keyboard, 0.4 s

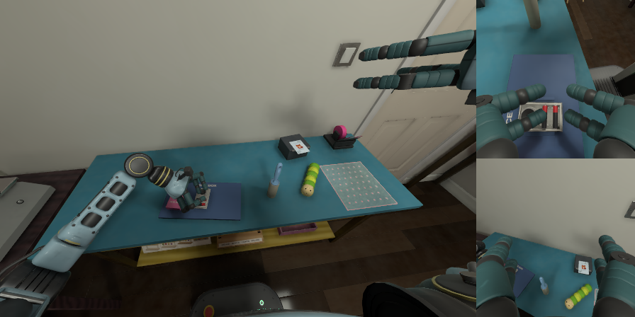R 245 81 285, -47 33 82, 87 4 49, 112, tips 19 -66 131, 19 66 131, -19 66 131, -19 -66 131. L -114 481 277, 71 71 -3, -5 0 -100, 22, tips 19 20 111, 19 -19 110, -19 -19 110, -19 19 110. Base. Camera 558, 0 73 69, 100 0 0

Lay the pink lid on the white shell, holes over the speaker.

L> a1 z89 thumb 0 41 15 index 0 -43 15 middle 0 -43 15 ring 0 43 15
